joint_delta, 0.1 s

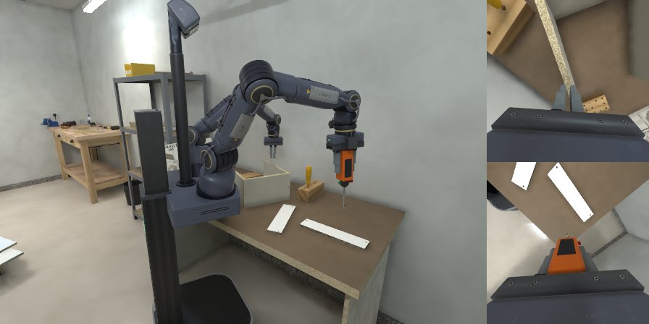R joints 74 24 66 89 -45 76 101, 423 -458 341, 7 -5 -100, 97 -22 8, 42. L joints -35 61 -63 81 36 62 39, 554 215 213, 0 0 -100, -90 43 0, 8. Torso joints 583. Base. Camera -227 -1040 597, 40 87 -27, 91 -42 -1

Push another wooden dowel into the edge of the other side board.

R500500500501500500501490 L548459488485472524456514 B500500500
